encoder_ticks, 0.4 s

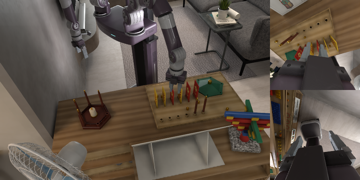R joints -14 27 29 122 1 1 12, 329 -117 170, 0 -1 -100, 0 -100 1, 94. L joints 78 41 17 88 0 34 -52, 161 627 205, -1 -1 -100, 44 -90 1, 32. Torso joints 781. Base. Camera 769 1152 996, -40 -60 -70, -77 63 -10
1894,2357,2382,3437,2061,2056,2188,94,2935,2515,2241,3045,2052,2437,1456,32,781,0,0,2048

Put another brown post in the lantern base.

1894,2358,2380,3436,2063,2058,2187,94,3034,2682,2170,2837,2046,2545,1375,32,781,0,0,2048
